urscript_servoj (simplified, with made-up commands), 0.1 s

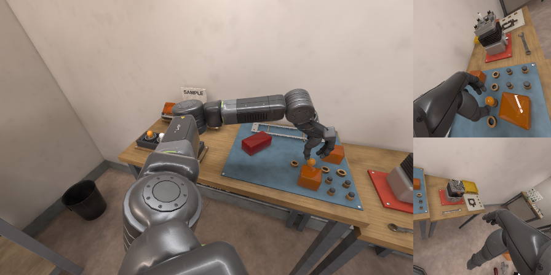R joints 122 26 -71 102 -95 107 -106, 433 -57 337, 0 0 -100, 100 0 0, 96, tips 15 -12 123, 21 106 124, 4 106 125, -13 107 122, -28 104 102. L joints 76 70 -66 103 70 -63 25, 528 351 64, 0 0 -100, -99 16 0, 34, tips 15 -23 124, 24 -71 126, 6 -71 125, -10 -40 66, -22 -39 59. Torso joints 247. Base. Head 69 36. Camera 66 84 484, 24 76 -61, 93 -36 -8
right: servoj([2.1334, 0.4454, -1.2305, 1.7765, -1.6653, 1.8645, -1.8499])
right: rq_move(0)
right: set_thumb([0.015, -0.012, 0.123])
right: set_index([0.021, 0.106, 0.124])
right: set_middle([0.004, 0.106, 0.125])
right: set_ring([-0.013, 0.107, 0.122])
right: set_little([-0.028, 0.104, 0.102])
left: servoj([1.3227, 1.2162, -1.1564, 1.8030, 1.2231, -1.0985, 0.4405])
left: rq_move(166)
left: set_thumb([0.015, -0.023, 0.124])
left: set_index([0.024, -0.071, 0.126])
left: set_middle([0.006, -0.071, 0.125])
left: set_ring([-0.010, -0.040, 0.066])
left: set_little([-0.022, -0.039, 0.059])
set_torso([0.247])
set_base([0.000, 0.000, 0.0000])
set_head([1.2006, 0.6211])

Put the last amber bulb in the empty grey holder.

left: servoj([1.3089, 1.2183, -1.1604, 1.8034, 1.2148, -1.0824, 0.4429])
left: set_ring([-0.010, -0.040, 0.065])
left: set_little([-0.021, -0.039, 0.059])
set_base([0.000, 0.000, -0.0001])
